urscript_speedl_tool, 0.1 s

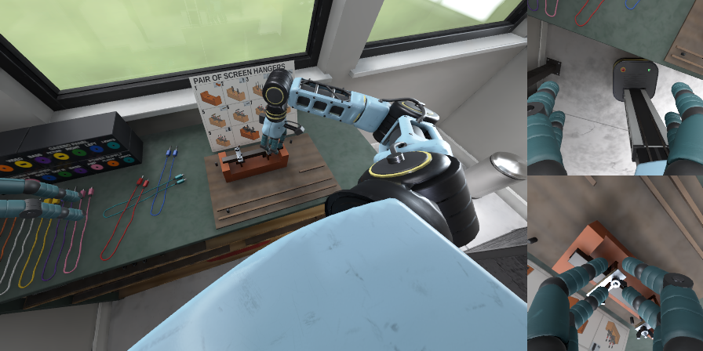R 36 481 417, 0 100 0, -46 0 -89, 14, tips 18 -15 131, 19 15 131, -19 15 131, -19 -16 131. L -342 250 62, 0 100 0, 81 0 59, 112, tips 19 66 131, 19 -66 131, -19 -66 131, -19 66 131. Base. Head -36 58. Camera 629, 0 85 52, 100 0 0

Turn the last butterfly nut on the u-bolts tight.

speedl(in_tool([-0.003, -0.044, 0.024, 0.00, 0.02, -2.31]), a=5) # right
rq_move(224) # right
set_thumb([0.000, 0.000, 0.000]) # right
set_index([0.000, 0.000, 0.000]) # right
set_middle([0.000, 0.000, 0.000]) # right
set_ring([0.000, 0.000, 0.000]) # right
speedl(in_tool([0.000, 0.000, 0.000, 0.00, 0.00, 0.00]), a=5) # left
rq_move(0) # left
set_thumb([0.000, 0.000, 0.000]) # left
set_index([0.000, 0.000, 0.000]) # left
set_middle([0.000, 0.000, 0.000]) # left
set_ring([0.000, 0.000, 0.000]) # left
set_base([0.000, 0.000, 0.00])
set_head([0.00, 0.00])
